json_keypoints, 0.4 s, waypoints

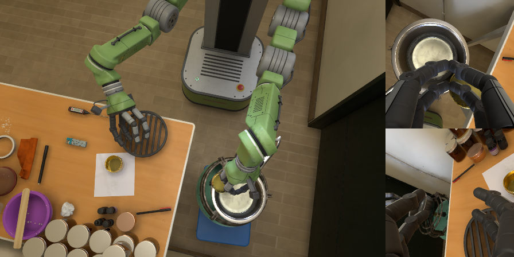R 666 -223 864, 75 50 -43, 10 -73 -68, 69, tips 18 -43 147, 18 43 147, -18 43 147, -18 -42 147. L 740 115 842, 37 -3 -93, 38 -91 18, 0, tips 18 3 146, 18 -7 147, -18 -6 146, -18 6 146. Camera 803 8 1691, -25 -6 -97, -22 98 -1
{"right": {"points": [576.0, -282.6, 915.8, 662.0, -190.2, 894.3, 670.7, -255.4, 834.1], "thumb": [18.4, -42.6, 146.5], "index": [18.4, 42.5, 146.9], "middle": [-18.4, 42.8, 146.6], "ring": [-18.4, -42.5, 146.6]}, "left": {"points": [696.4, 117.7, 953.9, 744.1, 105.6, 844.0, 736.4, 123.7, 840.5], "thumb": [18.4, 3.0, 146.2], "index": [18.4, -7.2, 146.8], "middle": [-18.4, -5.9, 146.3], "ring": [-18.4, 6.2, 146.4]}}

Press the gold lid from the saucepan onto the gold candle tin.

{"right": {"points": [556.8, -250.8, 903.8, 632.5, -151.7, 933.2, 656.1, -186.9, 854.1], "index": [18.4, 42.3, 146.8], "middle": [-18.4, 42.5, 146.5], "ring": [-18.4, -42.7, 146.5]}, "left": {"points": [685.1, 93.1, 1003.7, 704.7, 52.2, 892.2, 693.6, 67.7, 886.3], "thumb": [18.4, 0.9, 144.2], "index": [18.4, -3.8, 144.9], "middle": [-18.4, -2.7, 144.3], "ring": [-18.4, 2.2, 144.4]}}
